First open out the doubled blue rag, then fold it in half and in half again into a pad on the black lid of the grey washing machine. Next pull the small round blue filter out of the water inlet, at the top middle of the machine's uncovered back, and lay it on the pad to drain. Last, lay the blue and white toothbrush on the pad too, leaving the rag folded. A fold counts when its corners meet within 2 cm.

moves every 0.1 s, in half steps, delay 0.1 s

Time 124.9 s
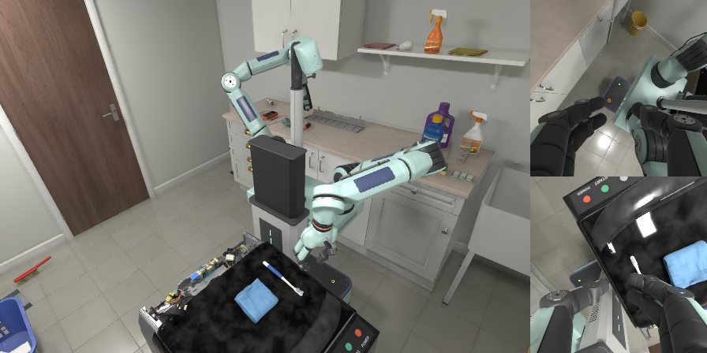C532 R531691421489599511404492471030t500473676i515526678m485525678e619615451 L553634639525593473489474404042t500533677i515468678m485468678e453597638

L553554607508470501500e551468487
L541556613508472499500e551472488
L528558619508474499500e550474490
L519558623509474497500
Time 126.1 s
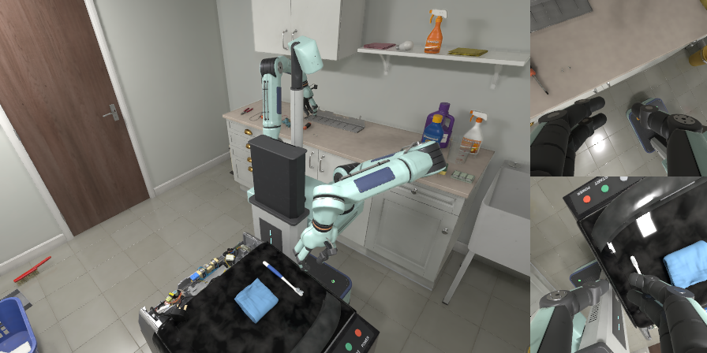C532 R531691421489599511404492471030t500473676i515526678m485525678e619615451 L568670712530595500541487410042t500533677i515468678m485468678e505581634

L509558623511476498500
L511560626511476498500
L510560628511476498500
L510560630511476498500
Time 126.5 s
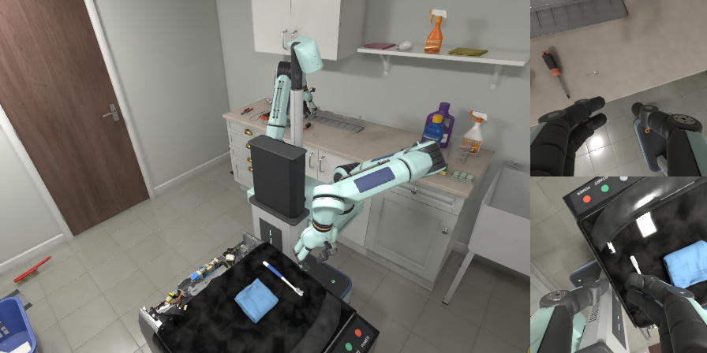C532 R531691421489599511404492471030t500473676i515526678m485525678e619615451 L570683738529595509555491417042t500533677i515468678m485468678e525589647

L510560630511476498500
L510560628511476498500
L508560627511476498500
L509558623511476498500
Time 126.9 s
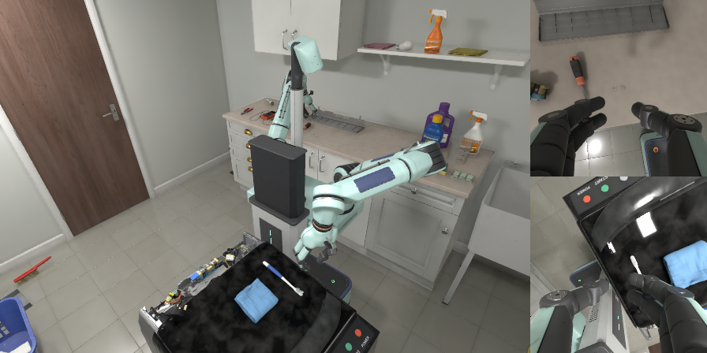C532 R531690421489599511404492471030t500473676i515526678m485525678e619615451 L571695764527595519568495427042t500533677i515468678m485468678e537605664

L508556615511478498500
L510546597509482497500
L508538581508484499500
L507532574508486499500
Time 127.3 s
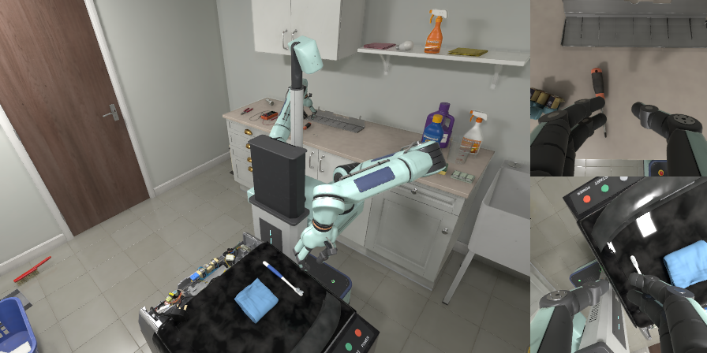C532 R531690421489599511405492471030t500473676i515526678m485525678e619615451 L573706787524594526578498438042t500533677i515468678m485468678e542627680

L507528564507488497500
R500500500500498500500 L504524549505490497500
R500500500 L501518539504492499500
L504514535504494499500
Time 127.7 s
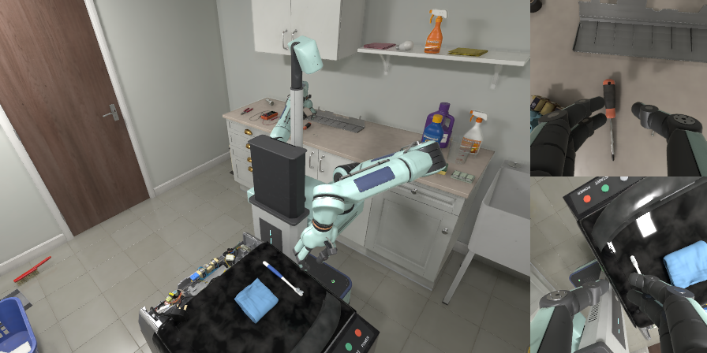C532 R531690421489599511405492471030t500473676i515526678m485525678e619615451 L574712798521593531583499444042t500533677i515468678m485468678e541644689

L504510525
L500506512
hold
hold
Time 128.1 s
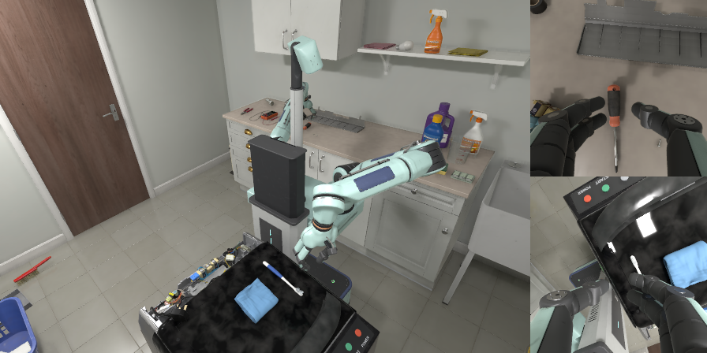C532 R531690421489599511405492471030t500473676i515526678m485525678e619615451 L574714803521592533584500446042t500533677i515468678m485468678e537656694

hold
hold
L500500500
L500502500
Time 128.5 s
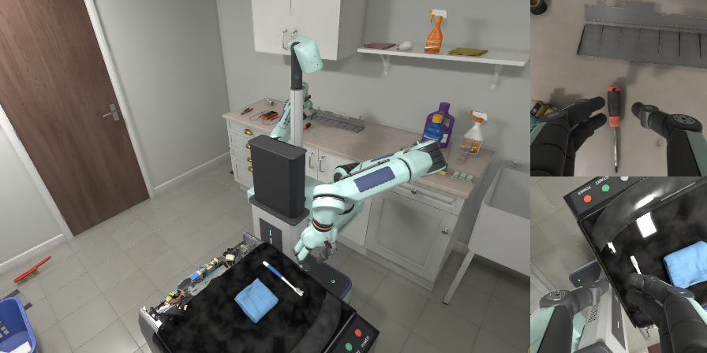C532 R531690421489599511405492471030t500473676i515526678m485525678e619615451 L574714803521592533584500446042t500533677i515468678m485468678e537655694

L498512500499500504500
L494526501501500506500
L490542500500500510500
L488548500500500512500
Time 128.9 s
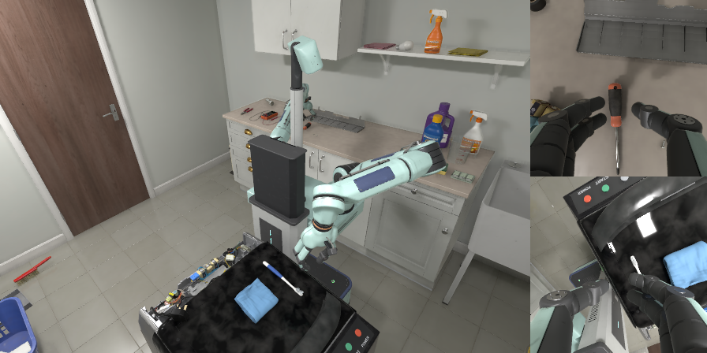C532 R531690421489599511405492471030t500473676i515526678m485525678e619615451 L573717803518593533584502446042t500533677i515468678m485468678e538656694

L488552500500500510500
L490546500501500508500
L496536499499500506500
L498528500
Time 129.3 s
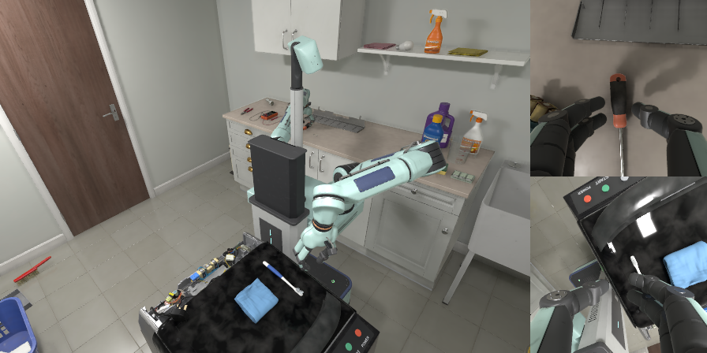C532 R531690421489599511405492471030t500473676i515526678m485525678e619615451 L571728802512594533584508446042t500533677i515468678m485468678e540660694

L498524502
L500514500
L500506500
hold
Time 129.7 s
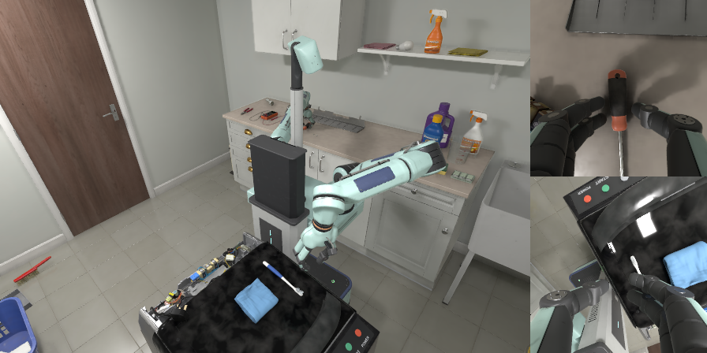C532 R531690421489599511405492471030t500473676i515526678m485525678e619615451 L570732803511594532584509446042t500533677i515468678m485468678e540663694

hold
L498502500
L498506498498500502500
L497510495496500501500
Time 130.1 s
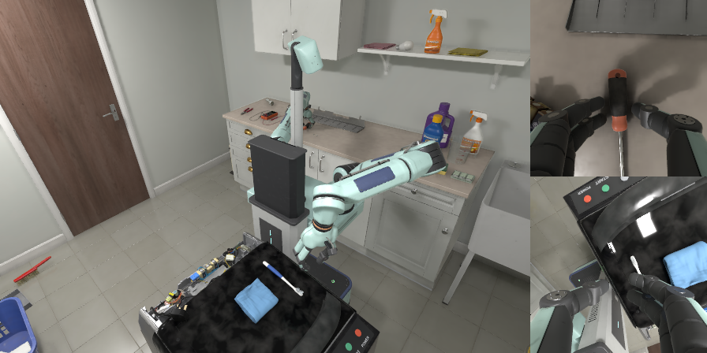C532 R531690421489599511405492471030t500473676i515526678m485525678e619615451 L570732803511594532584509446042t500533677i515468678m485468678e540663694

L496512497496500501500
L496512497
hold
hold
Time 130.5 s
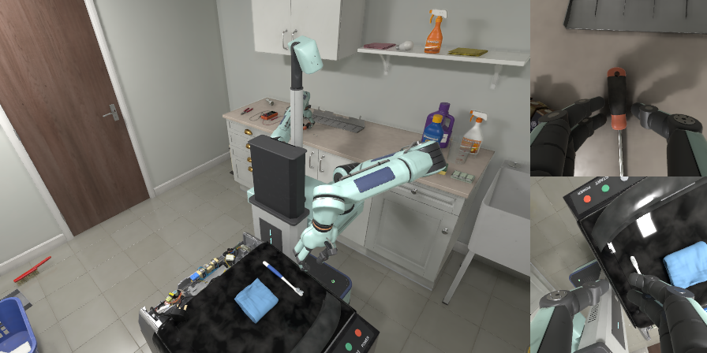C532 R531691421489599511405492471030t500473676i515526678m485525678e619615451 L570732802511595530584508446041t500532676i515468678m485468678e537668696

L498506500t500500501i500502500m500502500
L500502500t500496501i500505500m500505500e487524506
L500500500m500505500e486524508
Lt500494500i500505500m500505500
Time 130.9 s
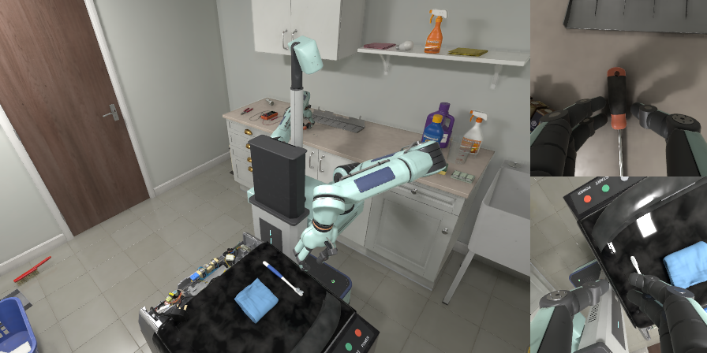C532 R531691421489599511405492471030t500473676i515526678m485525678e619615451 L570732802511595530584508446037t500530677i515471678m485471678e536669696

Lt500494500i500505500m500505500
L500502500t500494500i500505500m500505500
Lt500494500i500505500m500505500
Lt500499500i500501500m500505500
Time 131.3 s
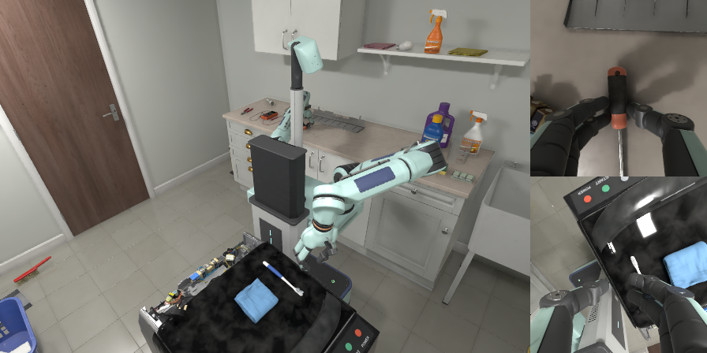C532 R531690421489599511405492471030t500473676i515526678m485525678e619615451 L570732802510595530584508446025t500524677i515476678m485477678e535671697

Lt500498499i500502499m500501499
Lt500489496i500508497m500507497
Lt500480492i500515495m500513495
L500498500t500475489i500519493m500518493
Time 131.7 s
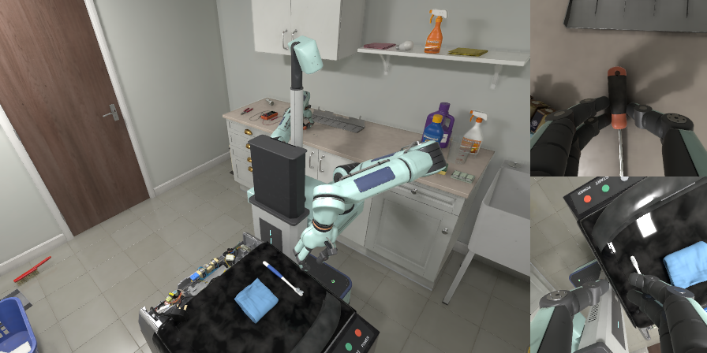C532 R531691421489599511405492471030t500473676i515526678m485525678e619615451 L570732802510595530584508446023t500523677i515477678m485478678e535671697

L500488500
L498474498e516462493
L497466493i500520493e529438485
L495460491t500478491
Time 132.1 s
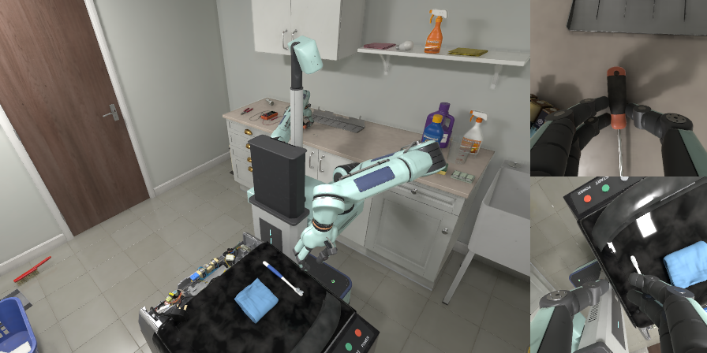C532 R531690422489599511405492471030t500473676i515526678m485525678e619615451 L570729802511595530584508446021t500521676i515477678m485478678e536668696

L493452491
L493452493
L497470493
hold
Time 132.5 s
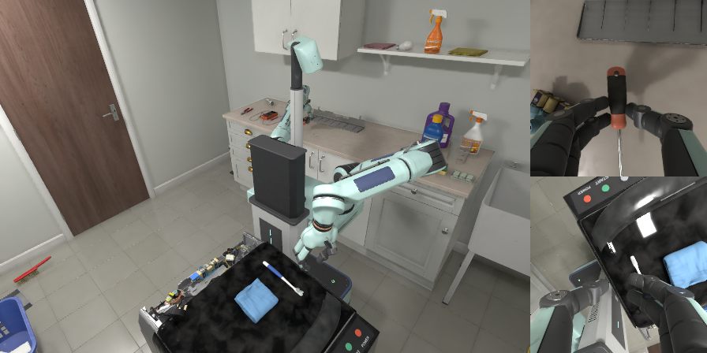C532 R531690421489599511405492471030t500473676i515526678m485525678e619615451 L569720800511595530584508446021t500521676i515477678m485478678e540656693

hold
hold
hold
hold
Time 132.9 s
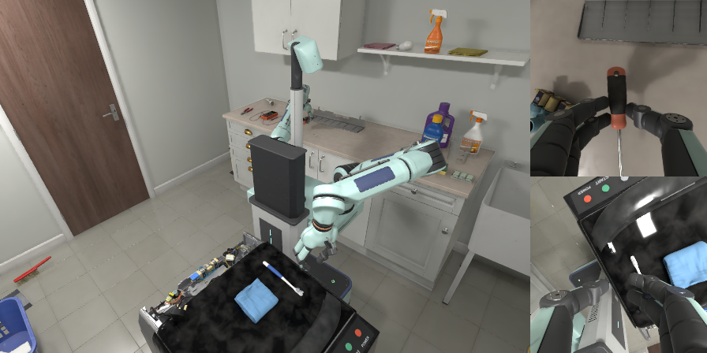C532 R531690421489599511405492471030t500473676i515526678m485525678e619615451 L569720800510595530584508446021t500521676i515477678m485478678e540655693

Rt500494503i500506502m500507502
Rt500477506i500525506m500524505
Rt500453505i500542504m500548504
Rt500445498i500554498m500552499
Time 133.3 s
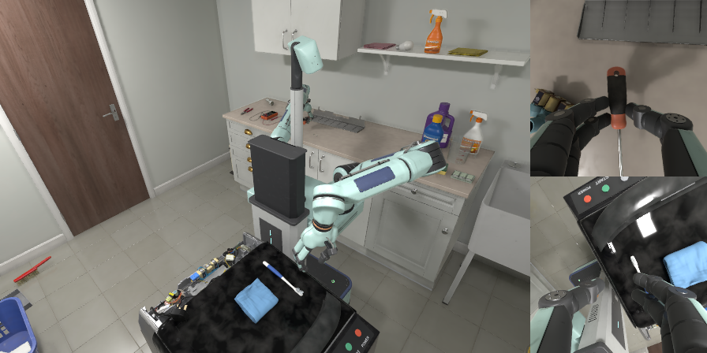C532 R531690421489599511405492471059t500459681i515540683m485540682e619615451 L569720800510595530584508446021t500521676i515477678m485478678e540655693

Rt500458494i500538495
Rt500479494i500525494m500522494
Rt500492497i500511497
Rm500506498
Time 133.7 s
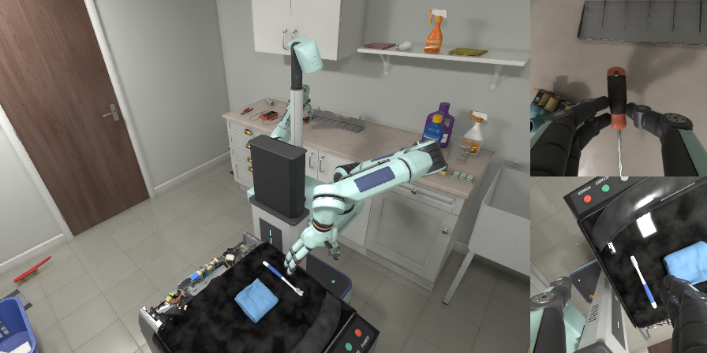C532 R531690421489599511405492471152t500410677i515587679m485587679e619615451 L569720800510595530584508446021t500521676i515477678m485478678e540655693

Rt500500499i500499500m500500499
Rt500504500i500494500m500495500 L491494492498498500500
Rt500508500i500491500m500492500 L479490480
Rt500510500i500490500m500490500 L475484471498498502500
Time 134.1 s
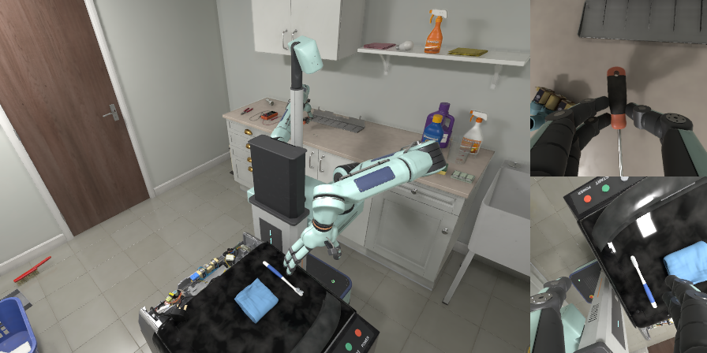C532 R531690422489599511405492471152t500411677i515586678m485586678e619615451 L567719799510595529584508446021t500521676i515477678m485478678e541654692

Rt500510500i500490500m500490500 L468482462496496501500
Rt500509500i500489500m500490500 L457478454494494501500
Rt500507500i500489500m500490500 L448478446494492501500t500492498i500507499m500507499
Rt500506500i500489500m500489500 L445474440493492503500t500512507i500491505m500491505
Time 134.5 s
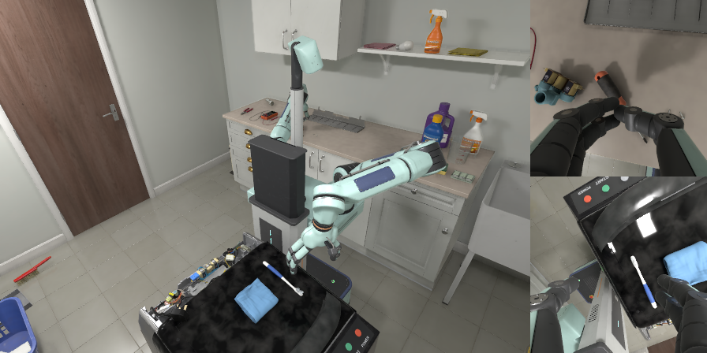C532 R531690421489599511405492471127t500424677i515572678m485573678e619615451 L559716790509596527586506449000t500504669i515492673m485492673e544637685

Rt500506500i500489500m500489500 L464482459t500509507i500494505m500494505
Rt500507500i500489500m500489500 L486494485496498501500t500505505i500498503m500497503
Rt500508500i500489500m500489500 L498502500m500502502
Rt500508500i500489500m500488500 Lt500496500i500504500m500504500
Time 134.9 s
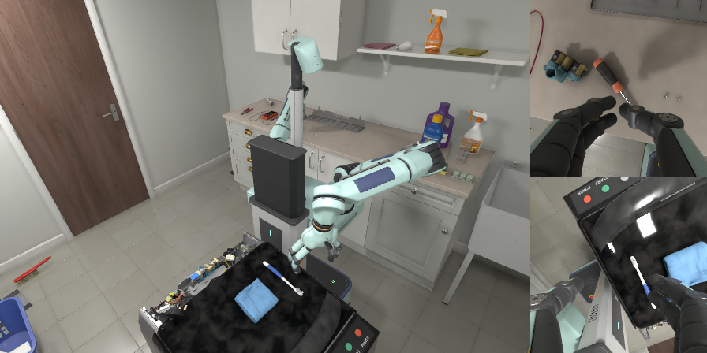C532 R531691421489599511405492471105t500432677i515559678m485560678e619615451 L553713783508597525587505451002t500511676i515488678m485487678e543626679

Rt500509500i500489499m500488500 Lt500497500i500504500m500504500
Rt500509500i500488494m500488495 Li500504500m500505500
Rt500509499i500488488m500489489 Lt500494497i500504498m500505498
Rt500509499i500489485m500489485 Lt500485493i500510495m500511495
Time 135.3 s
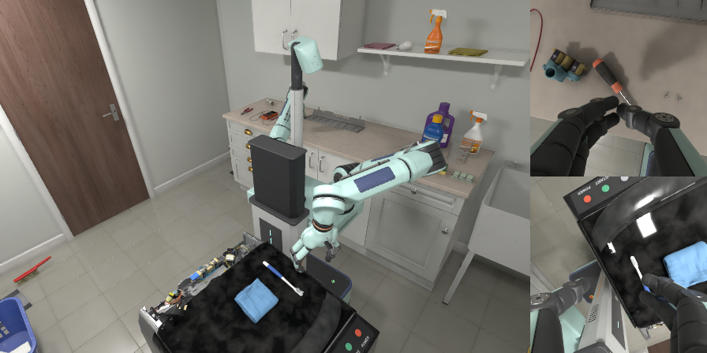C532 R531690421489599511405492471079t500442677i515544675m485544675e619615451 L553713783508597524587505451000t500508676i515492678m485492678e543627680

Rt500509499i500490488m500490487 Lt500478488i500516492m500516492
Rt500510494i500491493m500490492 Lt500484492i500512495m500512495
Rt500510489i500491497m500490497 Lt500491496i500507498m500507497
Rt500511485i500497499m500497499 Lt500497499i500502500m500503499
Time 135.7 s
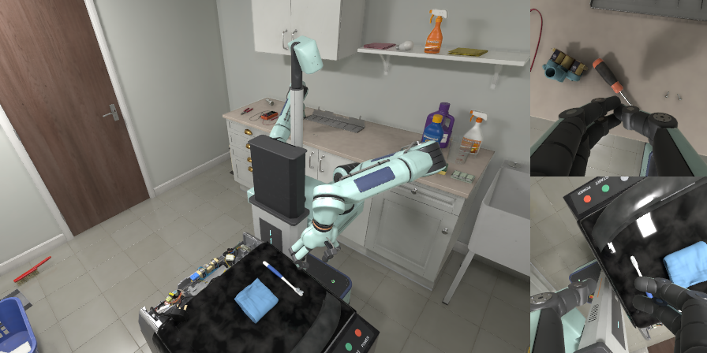C532 R531690421489599511405492471054t500455673i515531661m485531661e619615451 L553713783508597524587505451000t500503674i515494676m485494677e543627680

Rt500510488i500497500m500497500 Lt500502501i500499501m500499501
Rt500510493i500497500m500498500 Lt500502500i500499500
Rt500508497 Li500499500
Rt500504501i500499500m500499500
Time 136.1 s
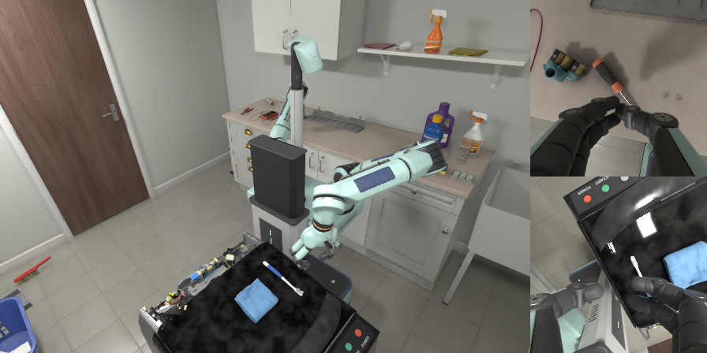C532 R531690421489599511405492471036t500468659i515526660m485527660e619615451 L553713783508597524587505451000t500506675i515493677m485493678e543627680

Rt500495502i500498499m500498499 Li500501500
Rt500502500i500499500m500499500 L500500500500498500500i500499500
Ri500500501 L501504504500494498500t500508501i500493501m500493500
Ri500501500 L504508511498488498500t500517502i500486501m500482501
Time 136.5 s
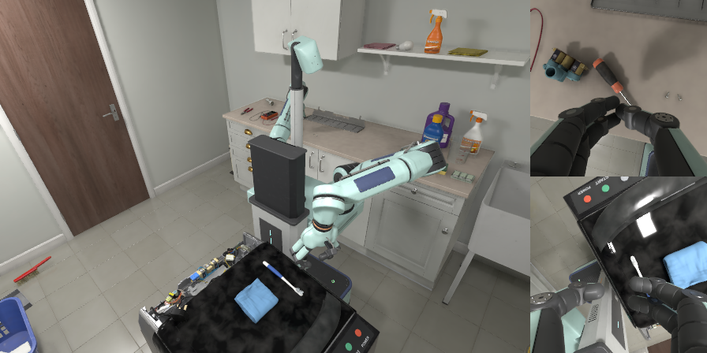C532 R531690421489599511405492471033t500469660i515525660m485525660e619615451 L553713783507597524588505452000t500507675i515492677m485493678e543627680

L505512517498480498500t500522501i500479500m500480500
L505514519498474498500t500518500i500483500m500483500
L507514519496472497500i500489500
L506514521497472495500t500505500
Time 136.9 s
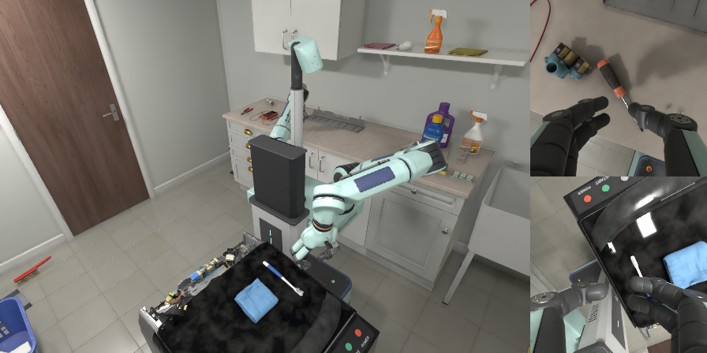C532 R531690421489599511405492471031t500472659i515526660m485525660e619615451 L554715787505597524594503466034t500529676i515472678m485473678e544632682

L506514523499472496500
L506514523499472496500
L506514521496472497500
L506514521496474497500
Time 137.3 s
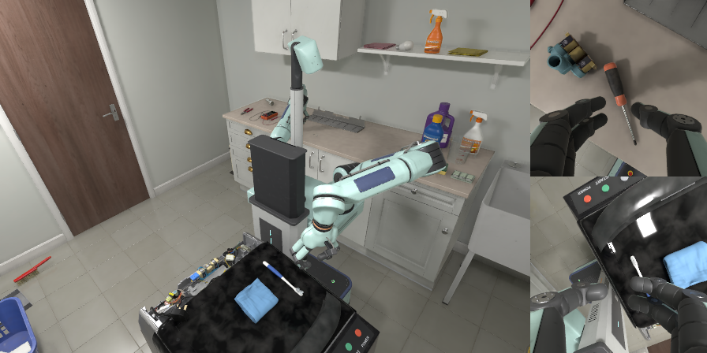C532 R531691421489599511405492471031t500472659i515526660m485525660e619615451 L556718792503597523599500487039t500532677i515470678m485470678e544642687

L505516519499476496500
L505518517501480496500
L503520517498484498500
L502522514498488498500
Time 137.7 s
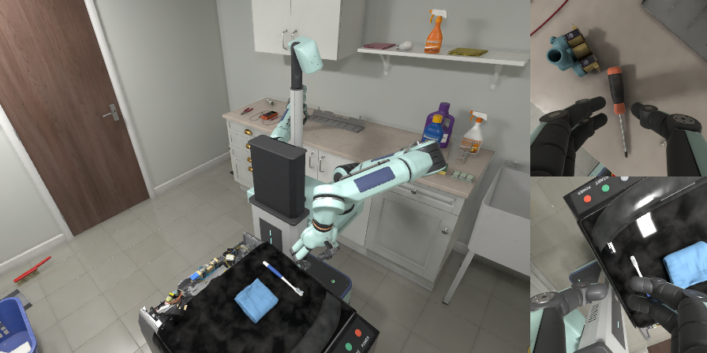C532 R531691421489599511405492471031t500472659i515526660m485525660e619615451 L557721795502598522600498503039t500532677i515470678m485470678e540653692

L498526514500492498500e454566529
L503526507500496498500e456564521
L502528500e478538510
L502518500e502506500
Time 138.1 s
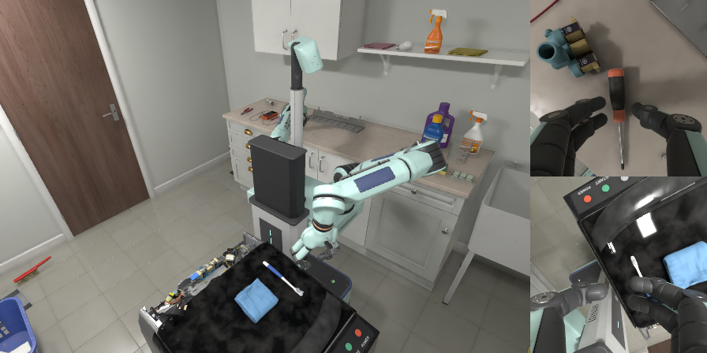C532 R531690421489599511405492471031t500472659i515526660m485525660e619615452 L557727797501598521600497509039t500532677i515470678m485470678e531668698

L500504500500500500500e504496499
hold
hold
hold
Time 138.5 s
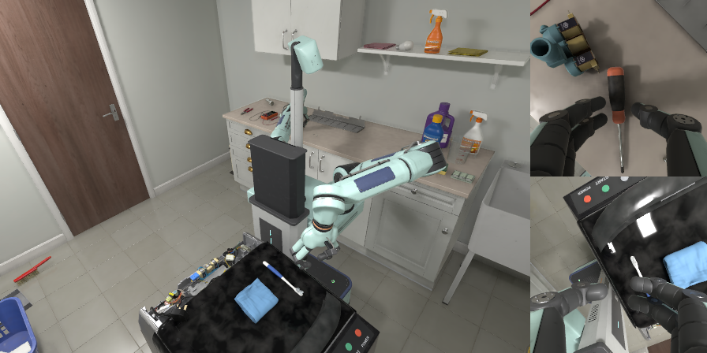C532 R531691421489599511405492471031t500472659i515526660m485525660e619615451 L557728797501598521600497509039t500532677i515470678m485470678e531668698

L501506504502500500500e522484492
L501512504504500501500
L501514504506500503500
L501512504506500503500
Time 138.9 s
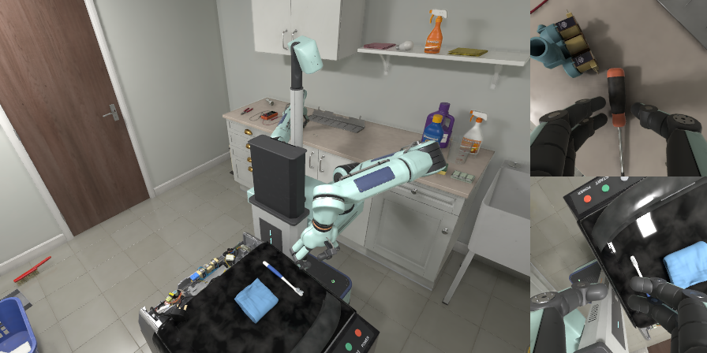C532 R531690421489599511405492471031t500472659i515526660m485525660e619615451 L557730798501597522600497509039t500532677i515470678m485470678e535665696

L499508504
hold
hold
hold
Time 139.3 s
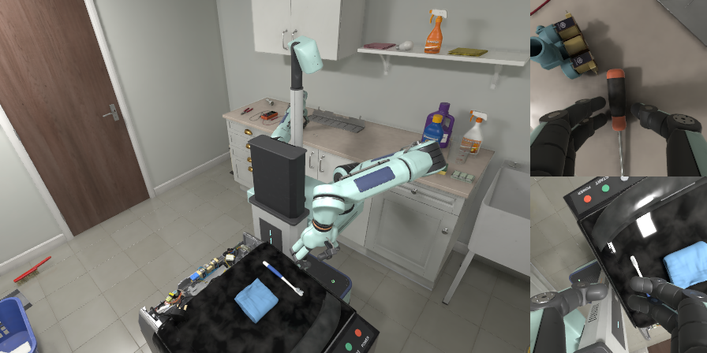C532 R531690421489599511405492471031t500472659i515526660m485525660e619615451 L557732798500597524600498509039t500532677i515470678m485470678e539663695

Lt500497500i500503500m500503500
Lt500495500i500505500m500505500
Lt500495500
Lt500495500i500505500m500504500
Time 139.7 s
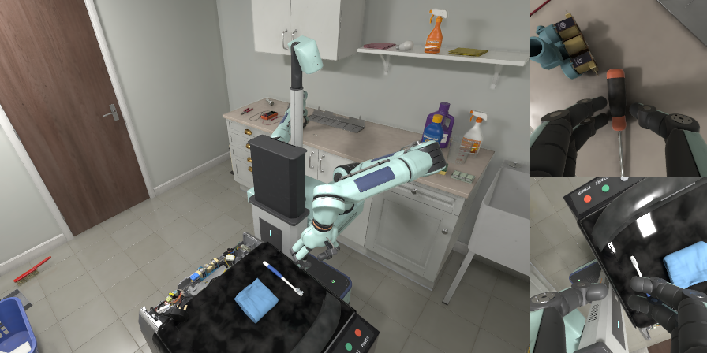C532 R531690421489599511405492471031t500472659i515526660m485525660e619615451 L557732798500597524600498509033t500528677i515473678m485473678e539663695

Lt500495500i500505500m500504500
Lt500495500i500505500m500504500
Lt500495500i500505500m500504500
Lt500501500i500501500m500504500
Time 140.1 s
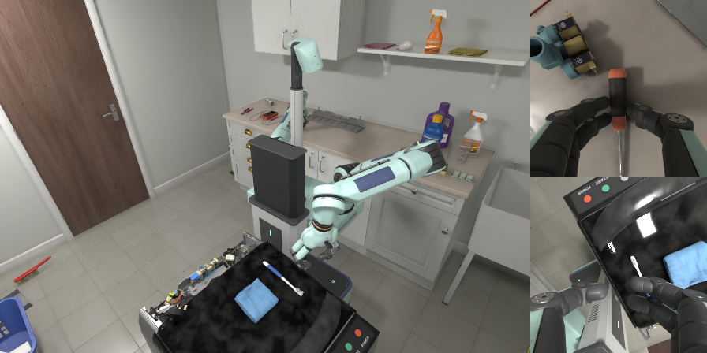C532 R531690421489599511405492471031t500472659i515526660m485525660e619615451 L557732798500597524600498509023t500523677i515477678m485478678e539663695

Lt500501500m500504500
L500502500t500497499i500503499m500501500
Lt500492498i500505499m500502499
Lt500489496i500507497m500504498
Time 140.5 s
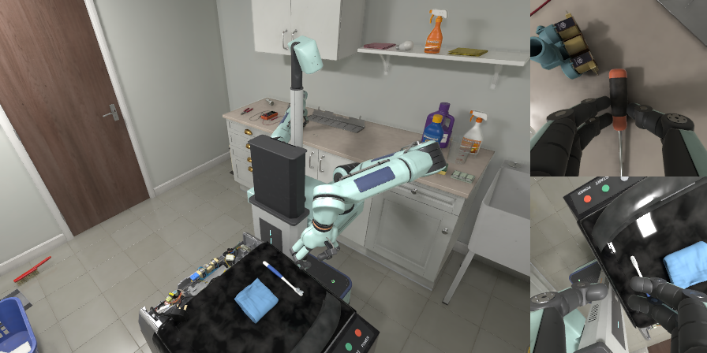C532 R531690421489599511405492471031t500472659i515526660m485525660e619615451 L557732798500597524600498509022t500524677i515478678m485480678e539663695

Li500507498m500505498
Li500508498
Lt500491497
Lm500506498
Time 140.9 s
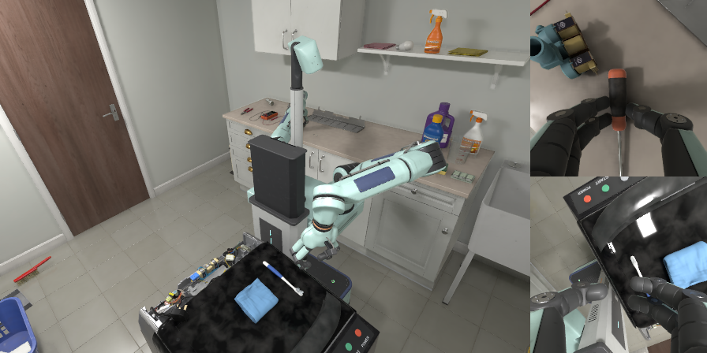C532 R531690421489599511405492471031t500472659i515526660m485525660e619615451 L557732798500597524600498509020t500521676i515478678m485479678e539663695

Li500508497
hold
L499500494496500499500
L499500482492500501500
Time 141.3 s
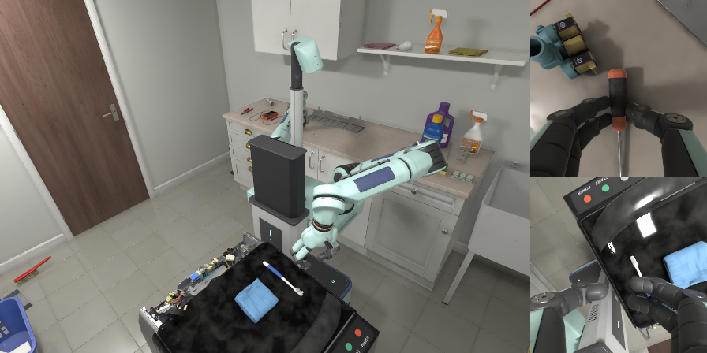C532 R531690421489599511405492471031t500472659i515526660m485525660e619615451 L557732798500597524600498509020t500521676i515478678m485479678e539663694

L499502471488500500500
L498502465486500500500
L498502465484500501500
L500502465484500501500
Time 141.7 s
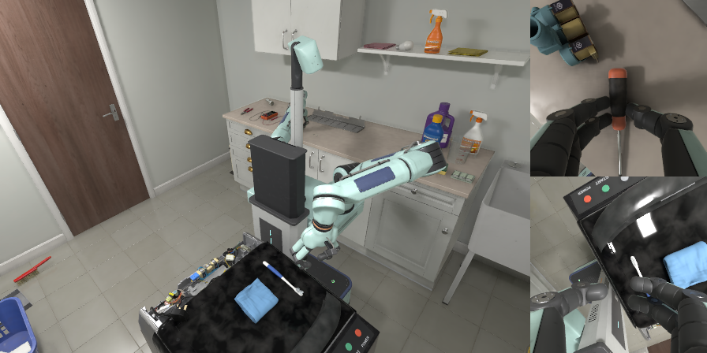C532 R531691421489599511405492471031t500472659i515526660m485525660e619615451 L557732793500599516600499509020t500522676i515479678m485479678e539661694

L499504473488500500500
L499504484
hold
hold
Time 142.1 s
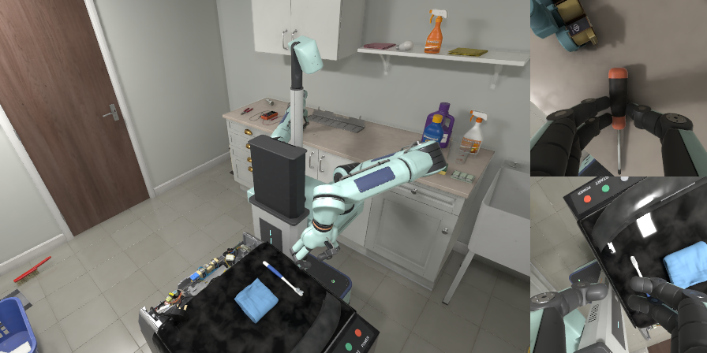C532 R531691421489599511405492471031t500472659i515526660m485525660e619615451 L557732788499599510600500509020t500522676i515479677m485479678e539662694

hold
hold
Lt500493498i500505499m500504498
Lt500498500i500502500m500502500
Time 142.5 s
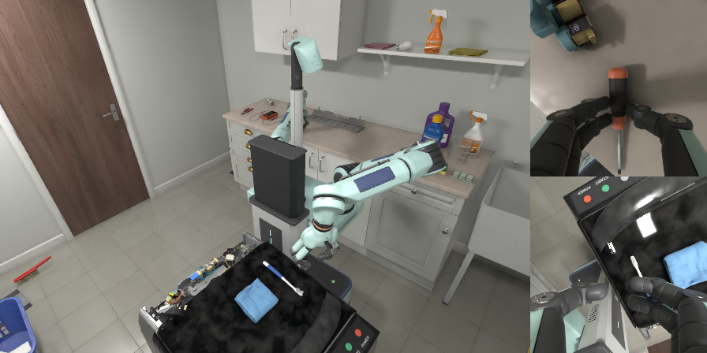C532 R531691421489599511405492471031t500472659i515526660m485525660e619615451 L557732788499599510600500509020t500522676i515479677m485479678e539661694

Lt500501500i500499500m500499500
hold
Li500499500m500499500
Lt500501500i500499500m500499500
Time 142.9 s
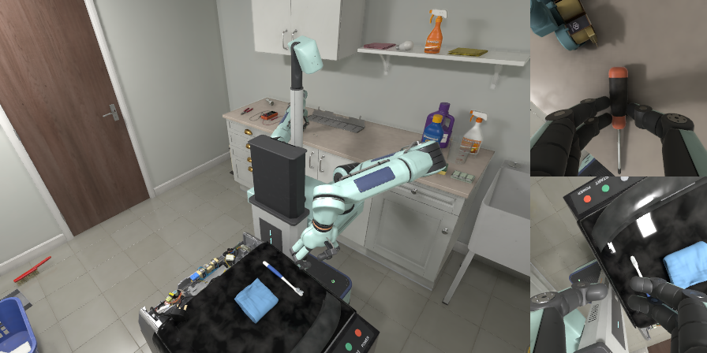C532 R531691421489599511405492471031t500472659i515526660m485525660e619615451 L557732788499600510600500509023t500523676i515478677m485478678e539662694

Lt500503500i500497500m500496500
Lt500504500i500496500m500496500
L500500500i500497500
Li500499500
